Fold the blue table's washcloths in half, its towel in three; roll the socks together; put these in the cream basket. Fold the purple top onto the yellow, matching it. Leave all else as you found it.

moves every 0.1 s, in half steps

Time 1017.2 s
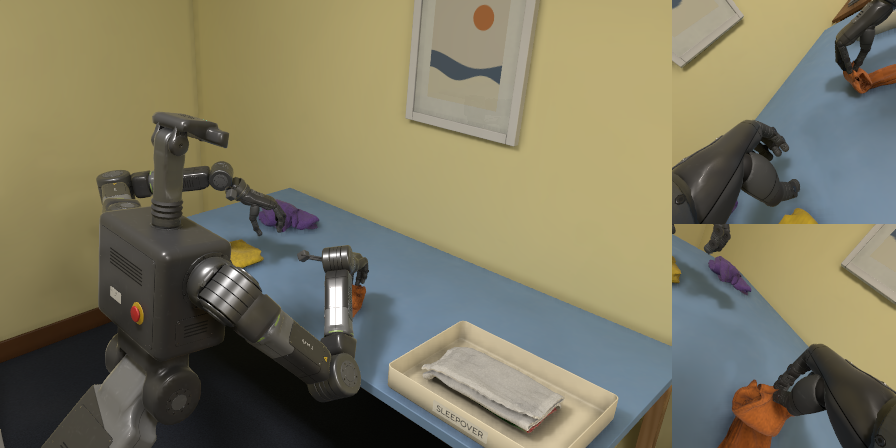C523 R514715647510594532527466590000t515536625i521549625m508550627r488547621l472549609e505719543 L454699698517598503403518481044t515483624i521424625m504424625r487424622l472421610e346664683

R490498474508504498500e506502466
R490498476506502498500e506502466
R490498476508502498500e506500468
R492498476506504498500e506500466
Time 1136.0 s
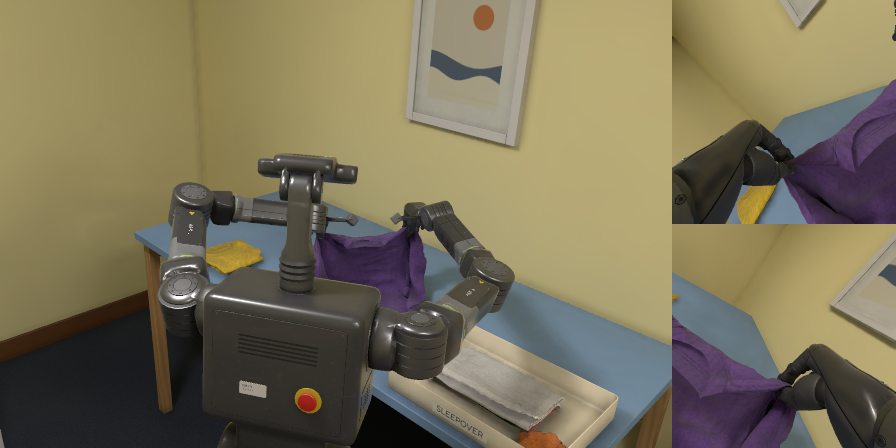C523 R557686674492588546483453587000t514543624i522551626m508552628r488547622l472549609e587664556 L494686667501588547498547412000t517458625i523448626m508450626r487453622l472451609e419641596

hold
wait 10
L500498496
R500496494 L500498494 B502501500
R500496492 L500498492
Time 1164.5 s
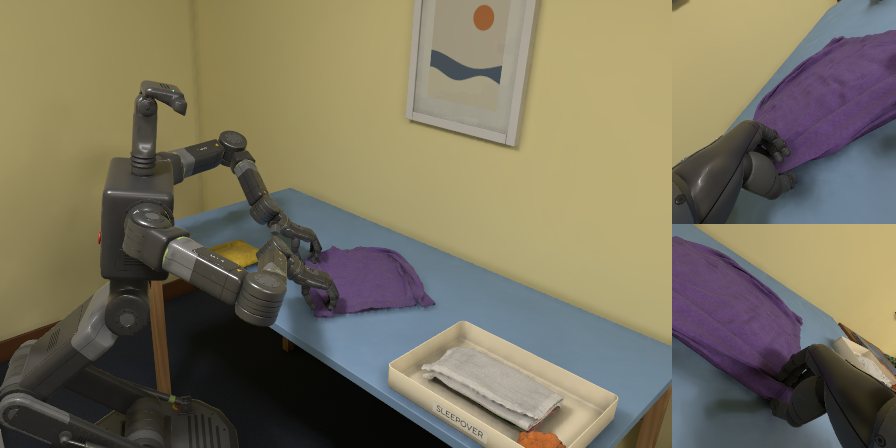C523 R497730641517599503597483519025t515525624i521566625m504564625r488565621l472566609e464677556 L484730709517599503403517481021t515472625i521434625m504437625r488435622l472434609e416656767

R506502500t500504500i500496500m500495500r500495500l500495500 L504502500t500495500i500504500m500505500r500506500l500505500
R506502500t500504500i500496500m500495500r500495500l500496500 L504502500t500495500i500504500m500505500r500506500l500505500
R504502500t500504500i500495500m500495500r500495500l500496500 L504502500t500494500i500504500m500505500r500506500l500504500
R504502500t500504500i500495500m500495500r500495500l500496500 L506502500t500494500i500505500m500505500r500506500l500505500
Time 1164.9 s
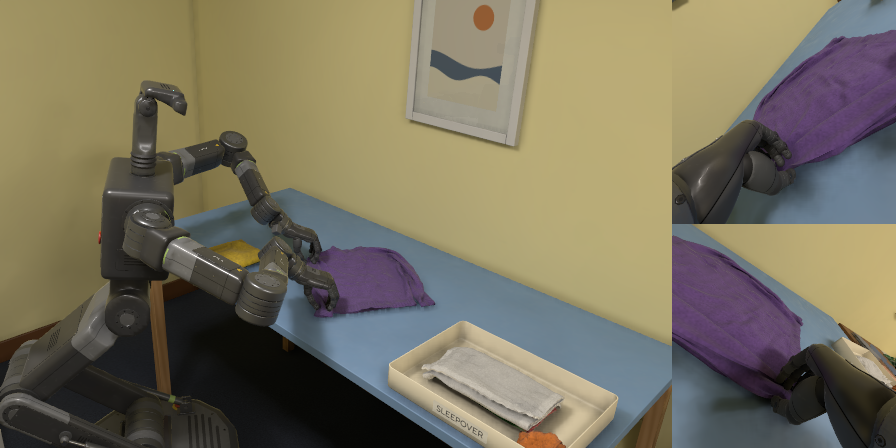C523 R498730641517599503597483519016t515528624i521561625m504558626r488559622l472561609e464677556 L485730709517599503403517481010t515466625i521439625m504443626r488443622l472440609e416657766

R504502500t500505500i500495500m500495500r500495500l500496500 Lt500494500i500505500m500505500r500506500l500505500
R504502500t500505500i500495500m500494500r500495500l500496500 L504500502t500494500i500505500m500506500r500506500l500505500
R504502500t500505500i500495500m500494500r500495500l500496500 L504502502t500494500i500505500m500506500r500506500l500505500
R504502500t500505500i500494500m500494500r500495500l500496500 L504502502t500493500i500506500m500506500r500506500l501505500
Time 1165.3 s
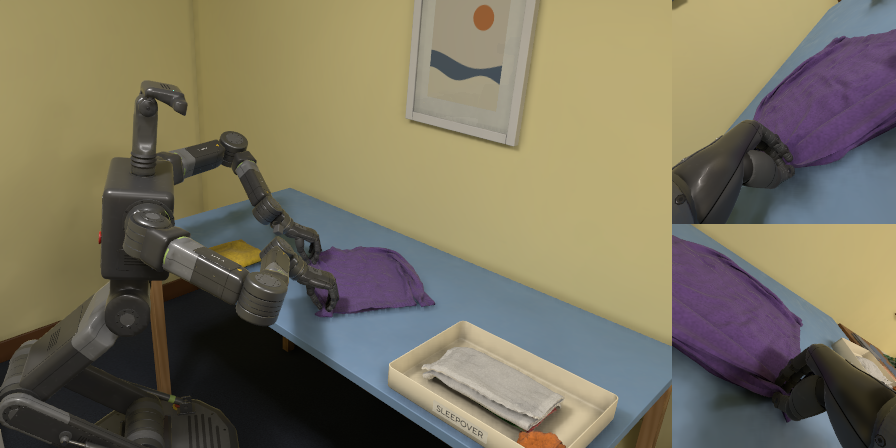C523 R499730642517598503597483519005t515534624i521555626m504552626r488553622l472556609e464677556 L486730709517598503403517481000t515461626i521444626m504449626r487450622l472447609e416657766

Rt500505500i500494500m500494500r500495500l500495500 L502502500502502500500t500492499i500506500m500505499l501505500
R500504500t500505500i500494499m500495499r500495500l500495500 Li500507499
Rt500506500i500494498l500495500 L500504500500500500500t500496498i500508498
Rt500505499i500497499 L500504500t501480494i499509496m501506497l500501500
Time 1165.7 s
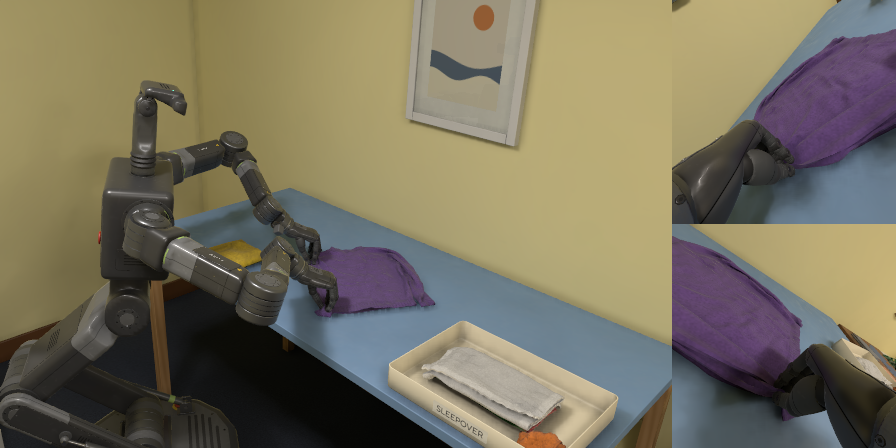C523 R499730642517598503597482519000t515535626i521551626m504549626r488547622l472550609e464677557 L487730709517598503403518481000t515462626i522447626m504450626r487453622l473451609e416657766

Rt501515495i499492497m501494497 Lt503468488i498514494m501509495
Rt503527489i498486494m501491495 Lt504459482i498519491m501511494
Rt504535484i498481491m501489494
Rt504534484
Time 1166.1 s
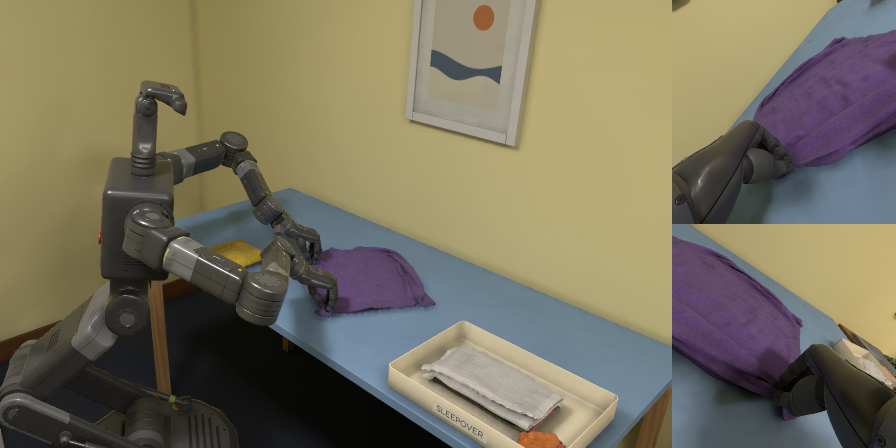C523 R499730642517598503597482519000t514536625i520551626m502548626r488547622l472549609e464677557 L487730709517598503403518481000t514458626i519445627m503450626r487453622l473451609e416657766

hold
hold
R502494496500500504500 L500492502500500504500
R504484496498500508500 L504482502500500508500
R508476498498500510500 L508474502498500510500
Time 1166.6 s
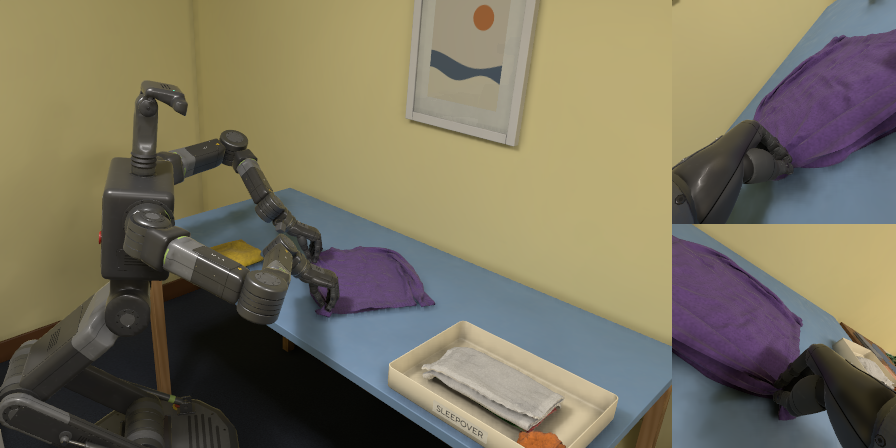C523 R500728641514599502597486519000t514536625i520551626m502548626r488547622l472549609e464676556 L488728709514599503403514481000t514458626i518445627m503450626r487453622l473451609e416655766

R508474500498500510500 L508472502498500510500
R510476502498500512500 L508474502498500510500
R512480502498500514500 L512478502498500512500
R516482502498500516500 L516482504498498516500
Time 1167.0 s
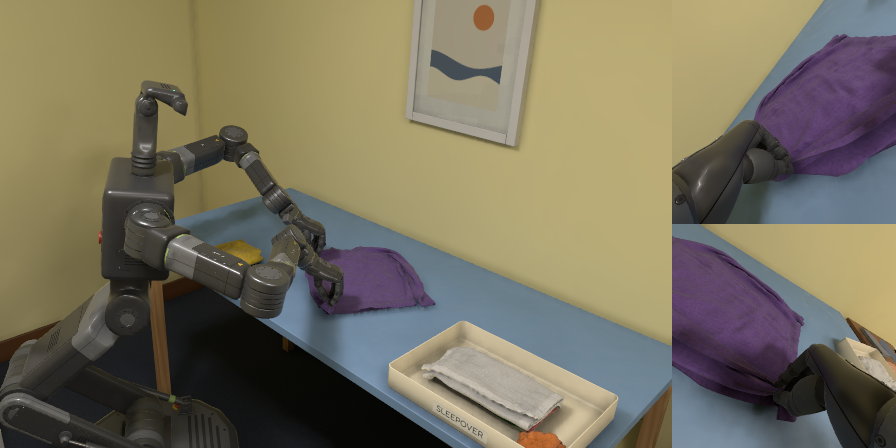C523 R502724642505600501598495519000t514536625i520551626m502548626r488547622l472549609e465673557 L490724710506600502402506481000t514458626i518445627m503450626r487453622l473451609e417651765

R518482502498500516500 L518482504496500518500
R518486502496500518500 L520484502496500518500e518476480
R520486504496500518500 L524486504496500518500
R524488504496500518500 L528488506496500518500
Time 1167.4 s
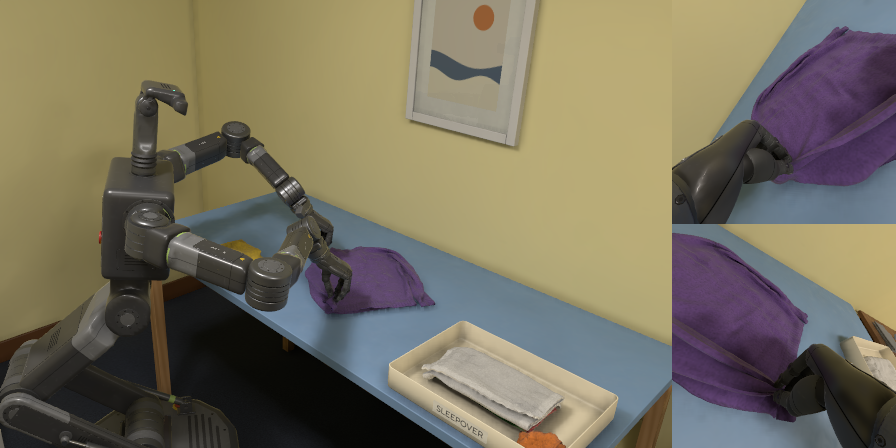C523 R506722642493600499598508519000t514536625i520551626m502548626r488547622l472549609e467670560 L494721711493600499402493481000t514458626i518445627m503450626r488453622l473451609e420647762

R522492506496500518500 L526490506496500518500
R514494504 L516492502498500512500
R504496502500500504500
hold
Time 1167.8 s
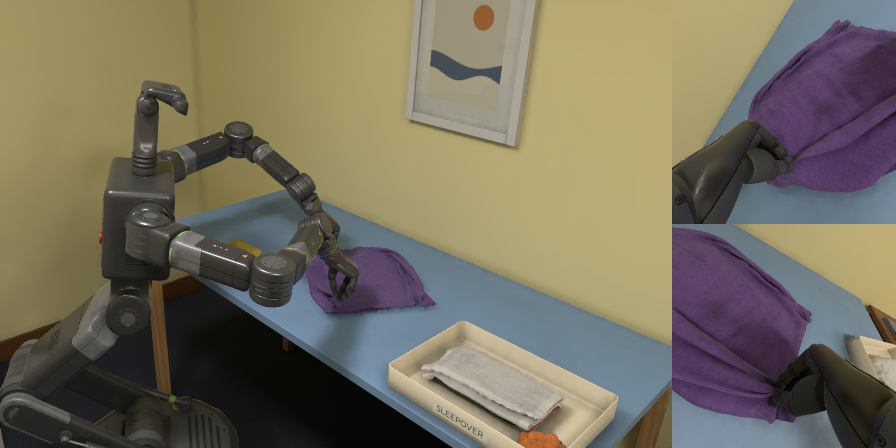C523 R509721643486599497597514519000t514536625i520551626m502548626r488547622l472549609e469669563 L497720711486599497403485481000t514458626i518445627m503450626r488453622l473451609e423646759

hold
hold
hold
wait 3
R514490504500500496500 L504496500500500502500
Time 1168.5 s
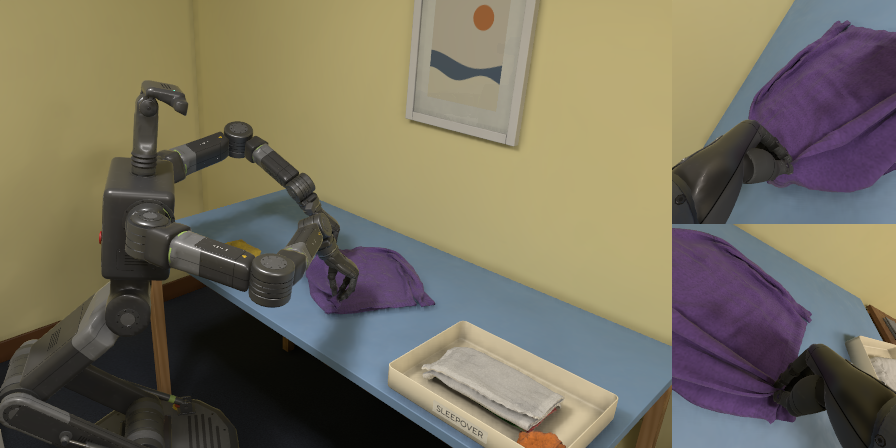C523 R508721643486599497597514519000t514536625i520551626m502548626r488547622l472549609e469669563 L497720711486599497403486481000t514458626i518445627m503450626r488453622l473451609e423646759

R530482510502500494500e508488514 L510494502498500506500
R540476514502500492500 L516494502498500508500
R540478514502500490500 L516496502498500508500
R540478516502498490500 L514496502498500508500
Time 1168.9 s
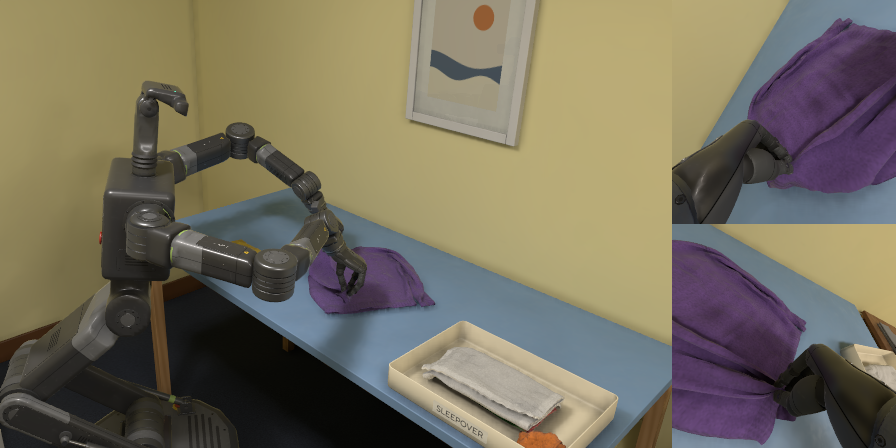C523 R516718645491600498598509519000t514536625i520551626m502548626r488547622l472549609e470667566 L499720712481598496404481481000t514458626i518445627m503450626r488453622l473451609e425646757

R538480516502500490500 L512498502498500508500
R536482518502500490500 L512498504498500506500
R536484522502500490500 L512498504498500506500
R534486524502500490500 L512498502500500506500
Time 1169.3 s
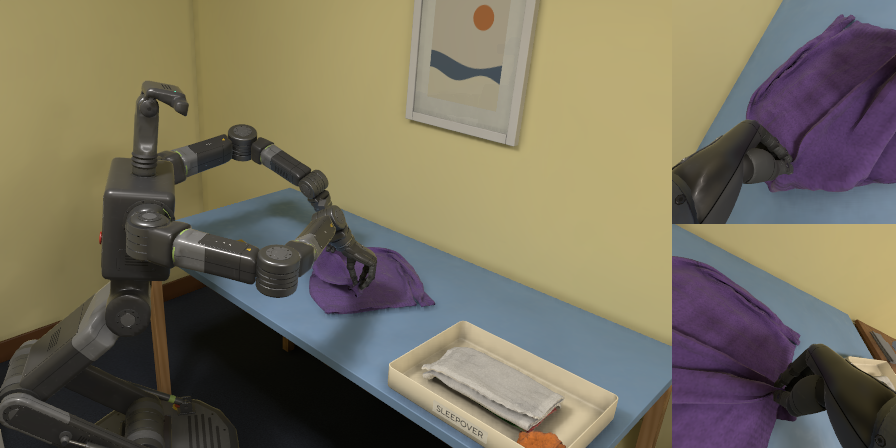C523 R524715649497600500598503520000t514536625i520551626m502548626r488547622l472549609e472666570 L502720712476597495405476481000t514458626i518445627m503450626r488453622l473451609e427647755

R534488526502500488500 L512498502500500508500
R534490526502500488500 L512498502498500508500e514498482
R534492526502500488500 L512498502498500506500e516502482
R534492528502500488500 L512500502500500506500
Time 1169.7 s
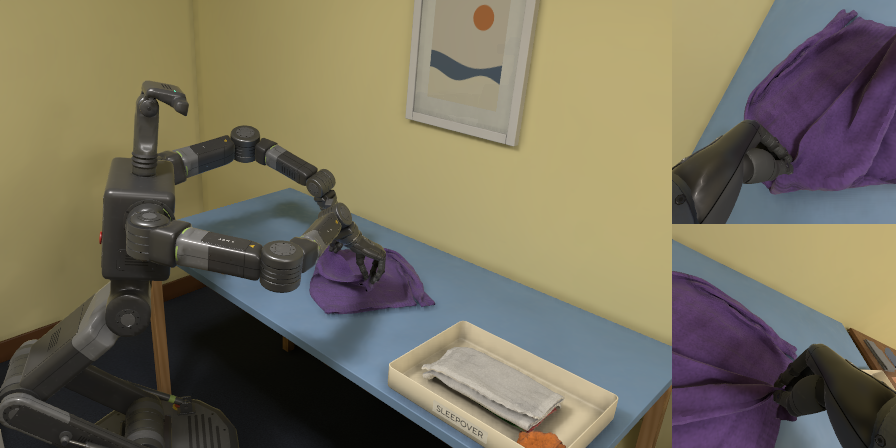C523 R531713655505600501598495520000t514536625i520551626m502548626r488547622l472549609e473666576 L505720713471596494406471482000t514458626i518444627m503450626r488453622l473451609e429648752

R534492528502500488500 L510502502500500506500
R534492528502500488500e506496534 L512502502498500506500
R534494528502500488500 L510502502498500506500
R534494530504500488500 L510502502498500506500
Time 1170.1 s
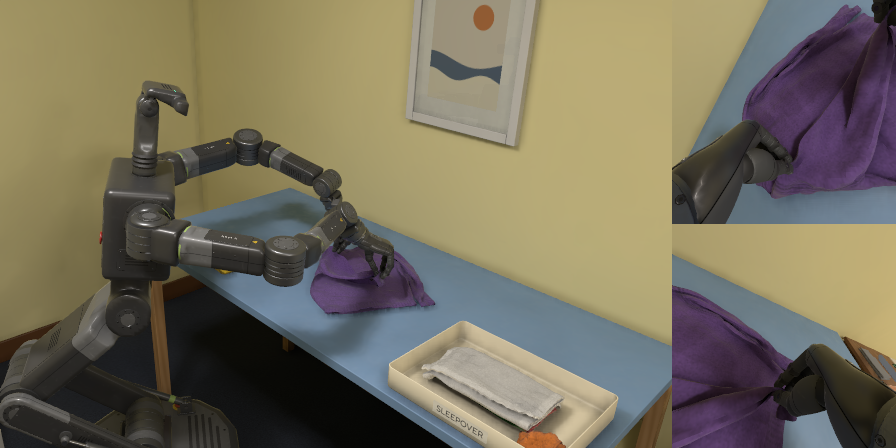C523 R539712660512599502597487520000t514537625i520551626m502548626r488547622l472549609e474666582 L507721713467594493408466482000t514458626i518444627m503450626r488453622l473451609e432649749

R534496530504500488500 L510502502500500506500
R532496530504500486500 L510500502500500506500
R532496530502500486500 L508500500498500506500
R530500528502500486500 L508502502498500506500
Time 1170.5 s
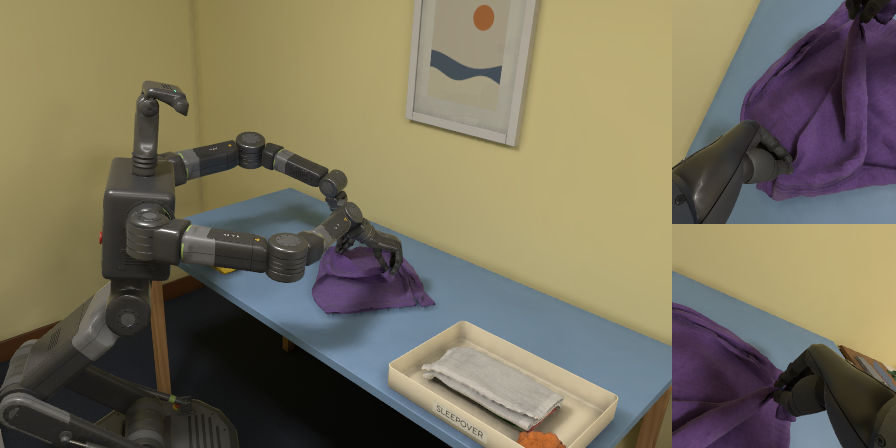C523 R546711667521598504596479520000t514537625i520551626m502548626r488547622l472549609e475667589 L509721713463593492409462482000t514458626i518444627m503450626r488453622l473451609e434651746

R530502530502500486500 L508502502498500506500
R530504532504500484500 L508502502500500506500
R530506530504500484500 L506502500500500506500
R528508530504500484500 L506502500500500506500
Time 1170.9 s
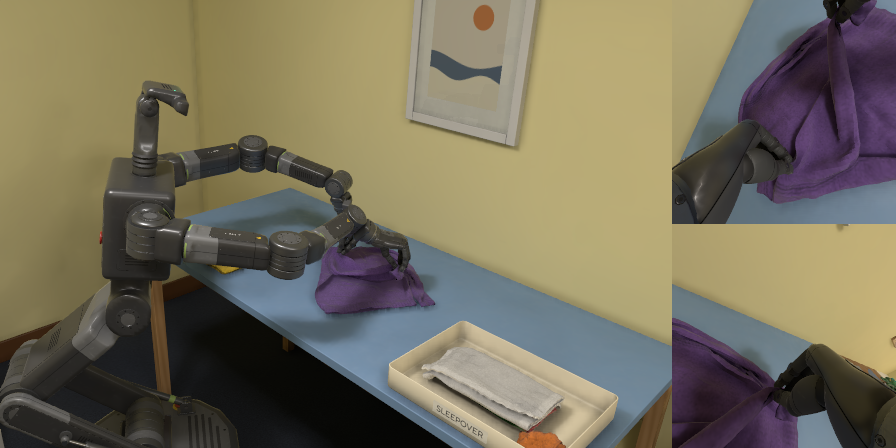C523 R553713673530595506593469519000t514537625i520551626m502548626r488547622l472549609e474670597 L511722714459591492411458482000t514458626i518444627m503450626r488453622l473451609e436653743

R528508532504500484500e496508548 L508502500498500506500
R528510532504500484500 L508502502498500506500
R526510530502500486500 L506502502500500506500
R516508518 L502500500
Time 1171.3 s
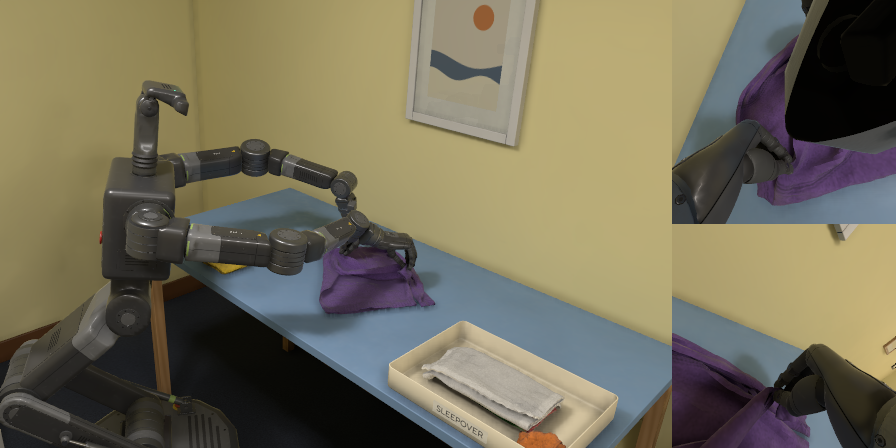C523 R560715680540591508590460519000t514537625i520551626m502548626r488547622l472549609e473672606 L513723714455589491413454483000t514458626i518444627m503450626r488453622l473451609e439655739

R504500506502502496500 L500498498500500502500
hold
hold
R498498498
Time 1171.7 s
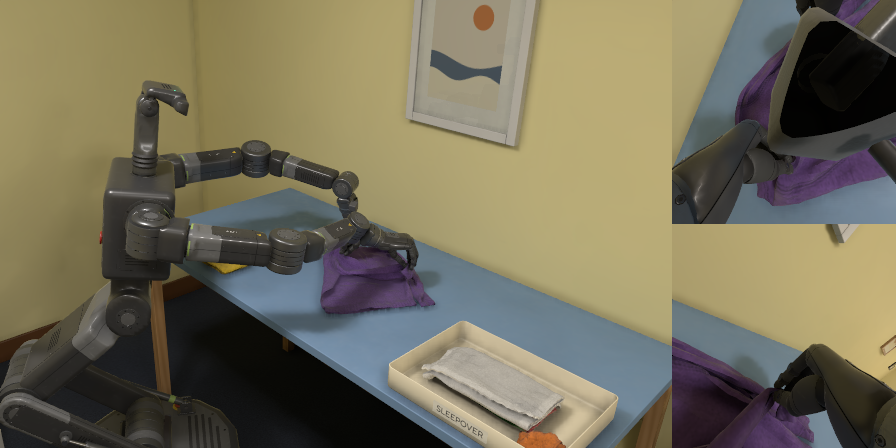C523 R561715681541591508589458518000t514537625i520551626m502548626r488547622l472549609e473672607 L513723714454588491413453483000t514458626i518444627m503450626r488453622l473451609e439655738

hold
R498498500
L496498500
hold
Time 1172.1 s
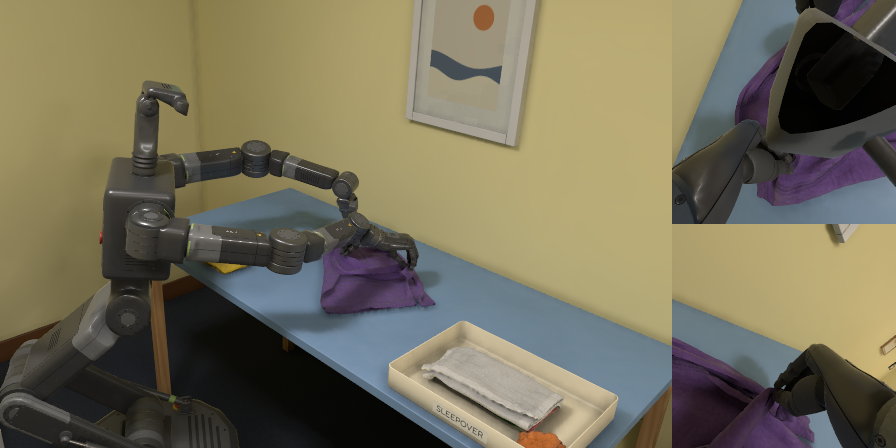C523 R561715681541591508589458518000t514537625i520551626m502548626r488547622l472549609e473672608 L513723714454588491413453483000t514458626i518444627m503450626r488453622l473451609e439655738

L496496498
hold
hold
L498498500
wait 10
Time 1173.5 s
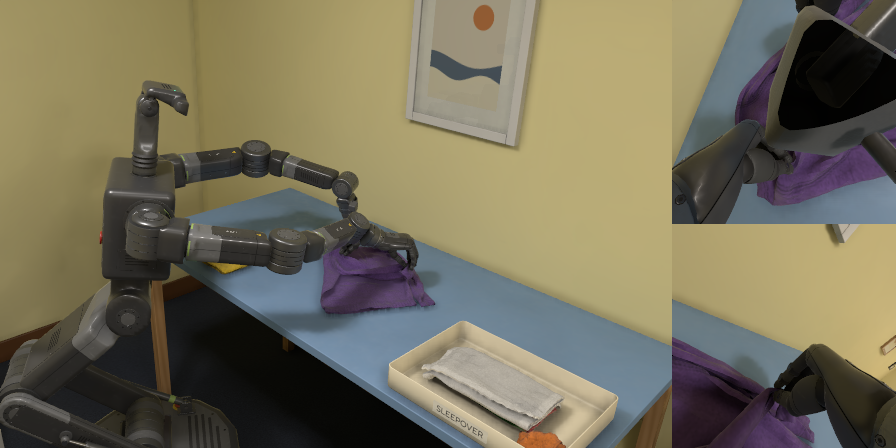C523 R561715681541591508589458518000t514537625i520551626m502548626r488547622l472549609e473672608 L513723714454588491413453483000t514458626i518444627m503450626r488453622l473451609e439655738

R510500498500500498500
R522502496500500496500
R528504494500500494500
R528504494502500494500
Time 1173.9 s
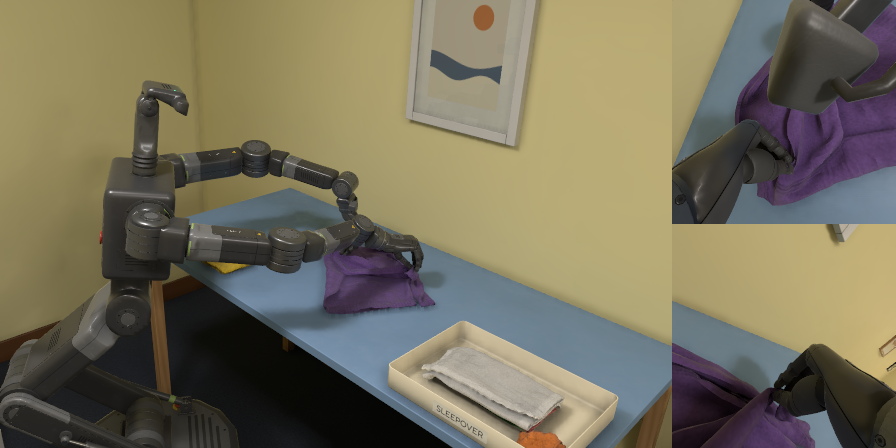C523 R565716680543590508588456518000t514537625i520551626m502548626r488547622l472549609e472673610 L513723714454588491413453483000t514458626i518444627m503450626r488453622l473451609e439655738

R528504494502500494500
R526504494502500494500
R516502496
R504500498500500498500
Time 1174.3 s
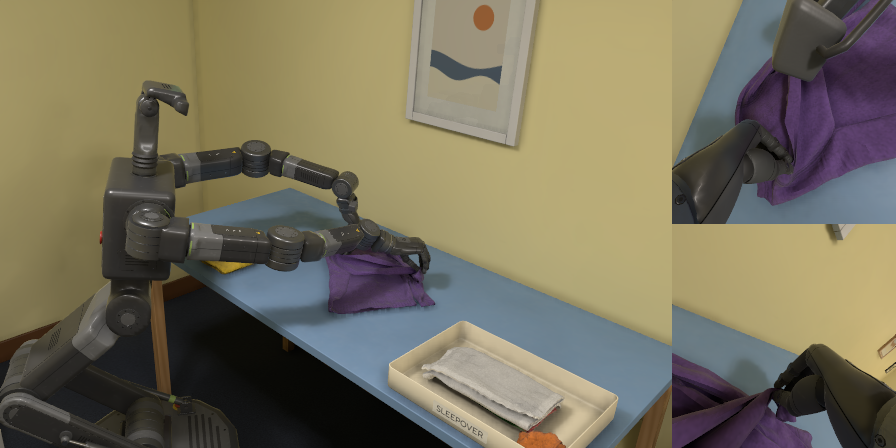C523 R570717680546588509587453517000t514537625i520551626m502548626r488547622l472549609e471674615 L513723714454588491413453483000t514458626i518444627m503450627r487453622l473451609e439655738

hold
hold
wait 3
R496496496
hold
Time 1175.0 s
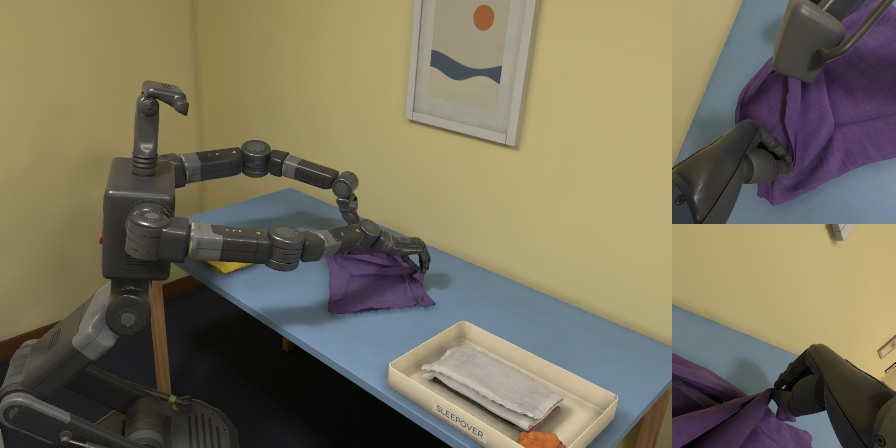C523 R570717680546588509587453517000t514537625i520551626m502548626r488547622l472549609e471674615 L513723714454588491413453483000t514458626i518444627m503450627r488453622l473451609e439655738

hold
hold
R490490482500500504500
R482484464498500508500
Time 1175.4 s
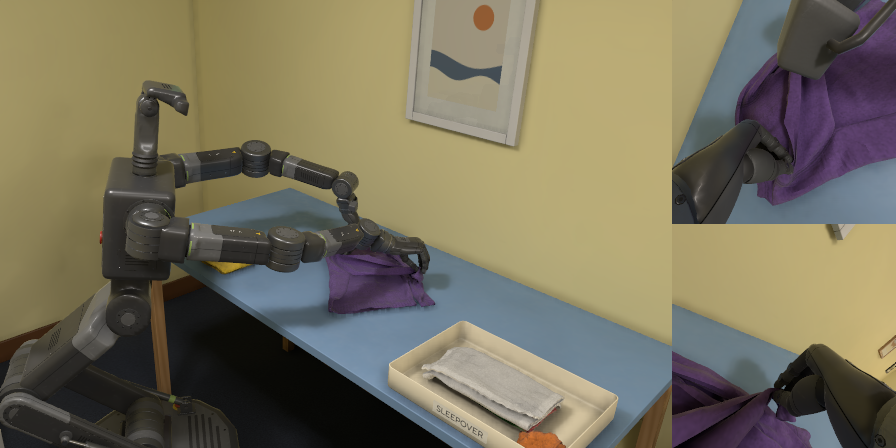C523 R569717678545589509587454518000t514537625i520551626m502548626r488547622l472549609e471674614 L513723714454588491413453483000t514458626i518444627m503450627r488453622l473451609e439655738

R478482452498500508500
R474484454498500510500
R474486458498500510500e508486444
R474488462498500510500e506484450
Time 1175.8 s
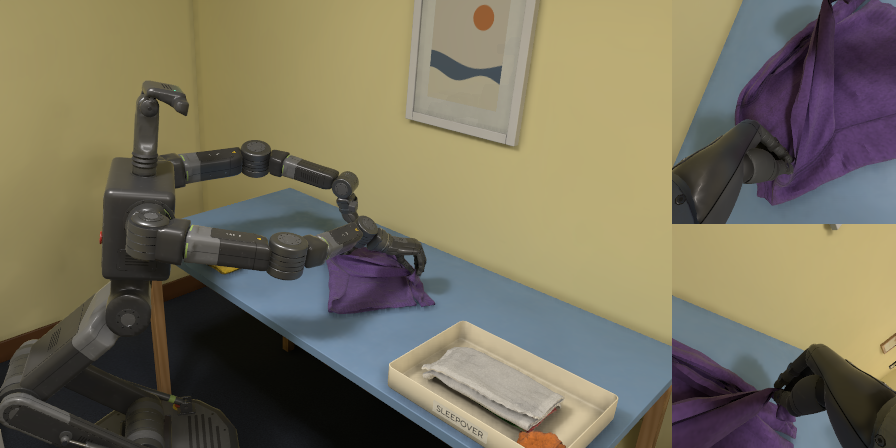C523 R564714669539592508590460518000t514537625i520551626m502548626r488547622l472549609e474672600 L513723714454588491413453483000t514458626i518444627m503450627r488453622l473451609e439655738

R472492464498500510500
R468494464498500510500
R466494468498500510500
R464496470498500512500
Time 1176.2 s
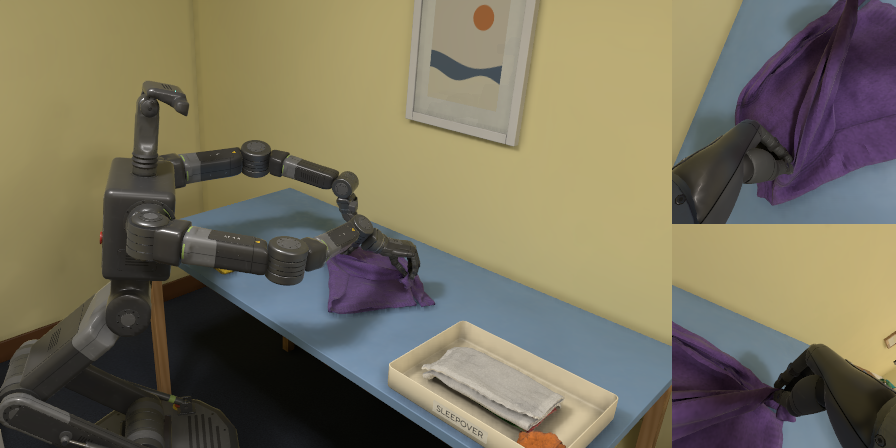C523 R558714662533594506592467519000t514537625i520551626m502548626r488547622l472549609e474670590 L513723714454588491413453483000t514458626i518444627m503450627r487453622l473451609e439655739

R462498470498500512500
R462498470498500512500
R460500472498500512500
R460502474498500512500e496490470
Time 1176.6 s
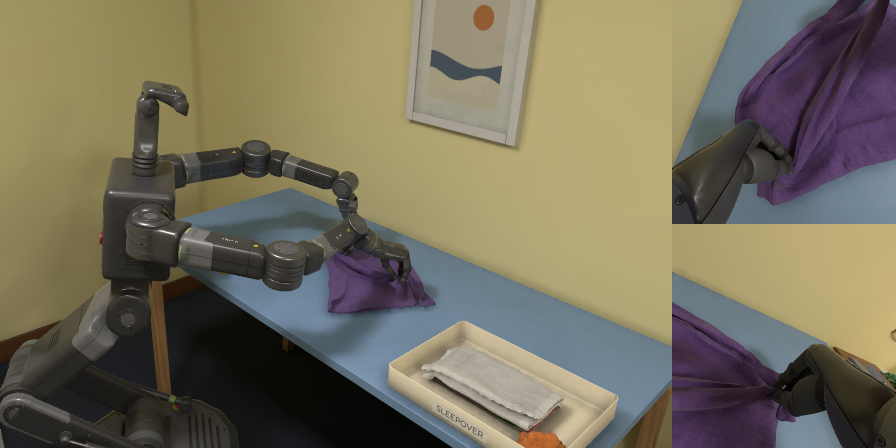C523 R550714657525597505595474519000t514537625i520551626m502548626r488547622l472549609e474669582 L513723714454588491413453483000t514458626i518444627m503450627r488453622l473451609e439655738

R458504476498500512500
R460502476498500512500
R458504478498500512500
R460504478496500512500
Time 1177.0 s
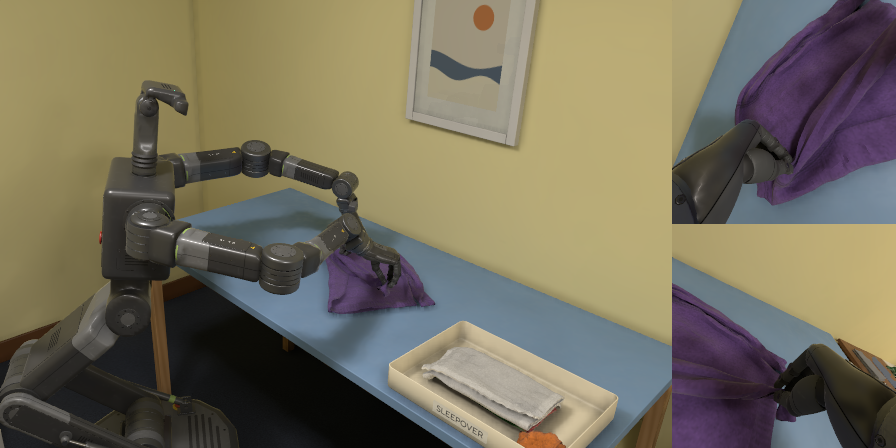C523 R542715652518598504596482519000t514537625i520551626m502548626r488547622l472549609e473668575 L513723714454588491413453483000t514458626i518444627m503450627r488453622l473451609e439655738

R460506480496500512500
R462508484498500512500
R460512486498500512500
R460514488498500512500
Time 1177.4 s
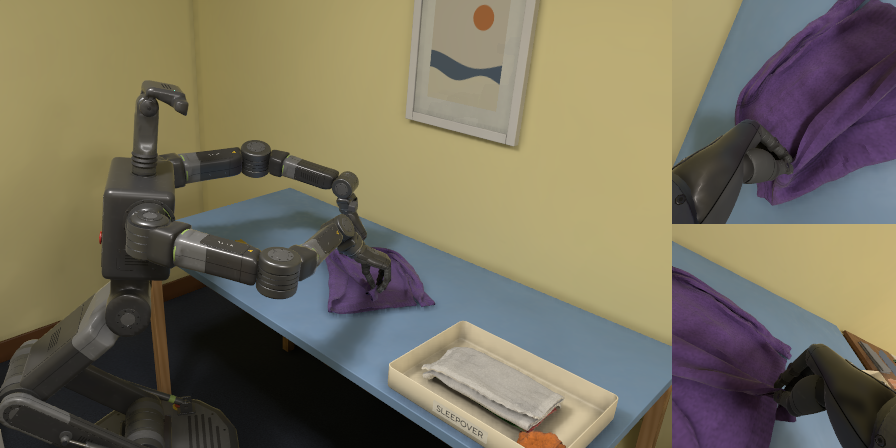C523 R534718649510600502598490520000t514537625i520550626m502548626r488547622l472549609e471668571 L513723714454588491413453483000t514458626i518444627m503450627r488453622l473451609e439655738

R460518490498500510500e498500488
R458522494498500510500
R456524496498500512500
R460522498498500512500
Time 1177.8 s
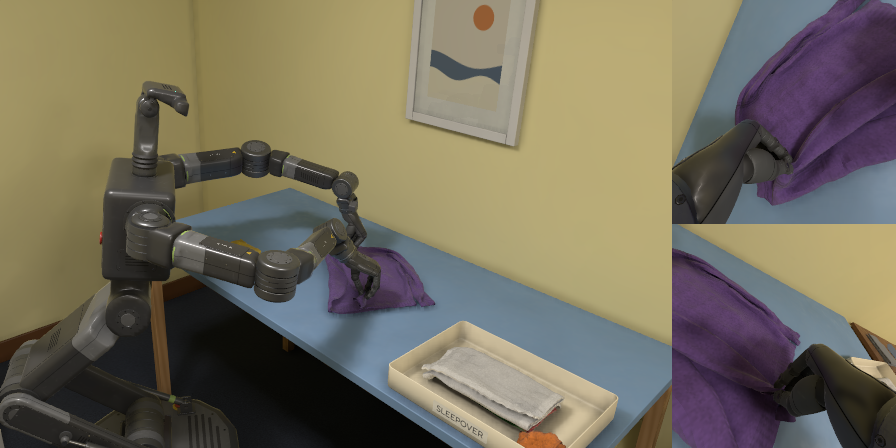C523 R526722647502600501598498520000t514537625i520550626m502548626r488547622l472549609e471669568 L513723714454588491413453483000t514458626i518444627m503450627r488453622l473451609e439655738

R474514498
hold
R496500500
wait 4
R498496502
hold
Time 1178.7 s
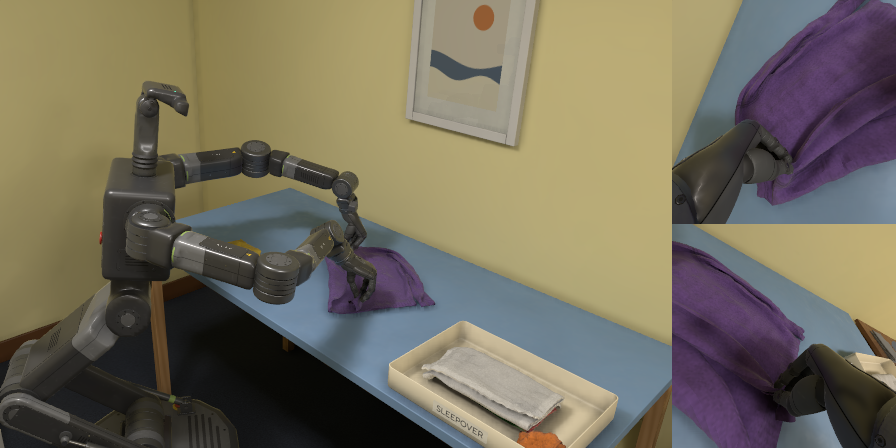C523 R524724647500600500598500520000t514537625i520550626m502548626r488547622l472549609e470670568 L513723714454588491413453483000t514458626i518444627m503450627r488453622l473451609e439655738

R500498502
hold
R498498500
hold
R500500502
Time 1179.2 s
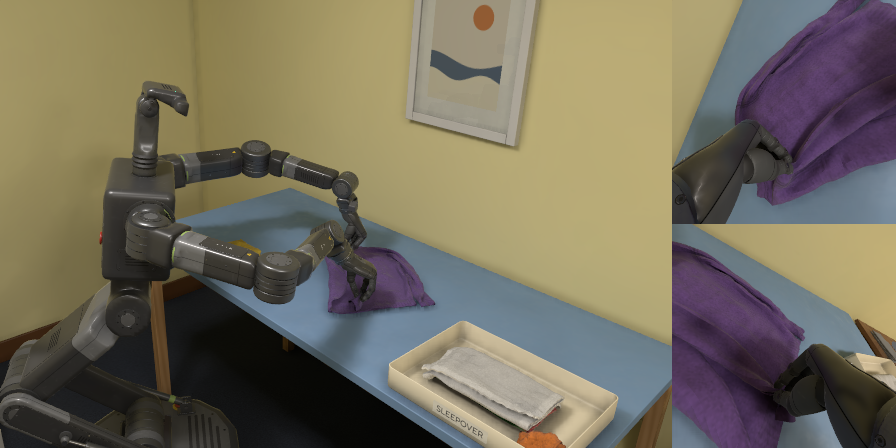C523 R524724648500600500598500520000t514537625i520550626m502548626r488547622l472549609e471670568 L513723714454588491413453483000t514458626i518444627m503450627r488453622l473451609e439655738

R504504506
R506510510498500500500
R506510510
R504508510
